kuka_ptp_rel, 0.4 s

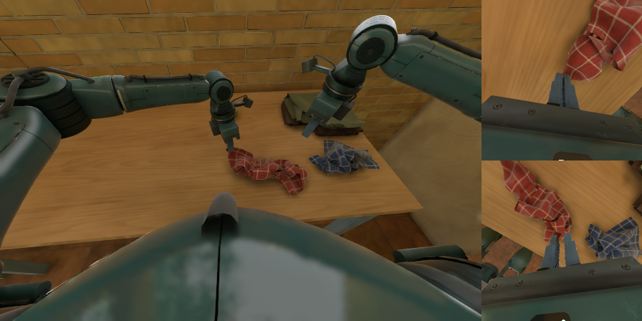R joints 84 59 -72 118 91 -93 13, 419 -221 198, 12 12 -99, 71 -70 0, 11. L joints 90 13 -100 81 94 -76 -7, 486 -4 86, 0 -9 -100, -96 -28 3, 2. Torso joints 371. Base. Head -5 52. Camera 104 -7 492, 61 -6 -79, -9 -100 0

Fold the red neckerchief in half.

R: PTP_REL {A1 -0.17, A2 0.06, A3 -0.09, A4 0.13, A5 -0.18, A6 0.18, A7 0.04}
L: PTP_REL {A1 2.81, A2 4.51, A3 4.18, A4 2.73, A5 2.32, A6 -3.11, A7 -5.66}
L: GRIP(0.0)
SET_torso({t1 1.7})
